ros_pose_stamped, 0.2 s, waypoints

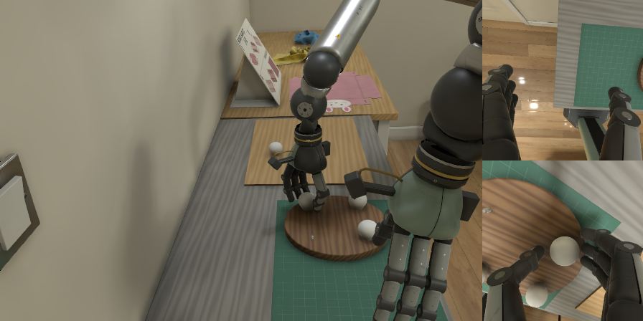R 576 -104 49, 1 0 -100, 57 -82 0, 50, tips 0 -34 145, 23 32 147, 0 33 147, -23 33 146. L 485 346 221, 26 -1 -97, 0 -100 1, 126, tips 0 76 145, 23 -74 147, 0 -74 147, -23 -74 147. Base. Camera 599 802 617, 12 -88 -45, -99 -10 -7
right_pose: {position: {x: 0.5759, y: -0.1037, z: 0.0487}, orientation: {x: -0.954, y: -0.300, z: -0.006, w: 0.001}}
right_gripper: {position: 0.0495}
right_thumb: {thumb_x: 0.0000, thumb_y: -0.0344, thumb_z: 0.1448}
right_index: {index_x: 0.0230, index_y: 0.0323, index_z: 0.1466}
right_middle: {middle_x: 0.0000, middle_y: 0.0328, middle_z: 0.1465}
right_ring: {ring_x: -0.0230, ring_y: 0.0326, ring_z: 0.1462}
left_pose: {position: {x: 0.4849, y: 0.3457, z: 0.2212}, orientation: {x: 0.991, y: -0.001, z: 0.131, w: 0.005}}
left_gripper: {position: 0.1261}
left_thumb: {thumb_x: 0.0000, thumb_y: 0.0757, thumb_z: 0.1449}
left_index: {index_x: 0.0230, index_y: -0.0740, index_z: 0.1466}
left_middle: {middle_x: 0.0000, middle_y: -0.0740, middle_z: 0.1466}
left_ring: {ring_x: -0.0230, ring_y: -0.0740, ring_z: 0.1466}
base: {forward: 0.0000, left: 0.0000, turn_left: 0.000}

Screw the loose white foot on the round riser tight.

right_pose: {position: {x: 0.5759, y: -0.1038, z: 0.0488}, orientation: {x: -0.957, y: -0.292, z: -0.001, w: 0.002}}
right_gripper: {position: 0.0366}
right_thumb: {thumb_x: 0.0000, thumb_y: -0.0264, thumb_z: 0.1448}
right_index: {index_x: 0.0230, index_y: 0.0243, index_z: 0.1466}
right_middle: {middle_x: 0.0000, middle_y: 0.0248, middle_z: 0.1465}
right_ring: {ring_x: -0.0230, ring_y: 0.0256, ring_z: 0.1462}
left_pose: {position: {x: 0.4849, y: 0.3450, z: 0.2213}, orientation: {x: 0.992, y: -0.001, z: 0.123, w: 0.004}}
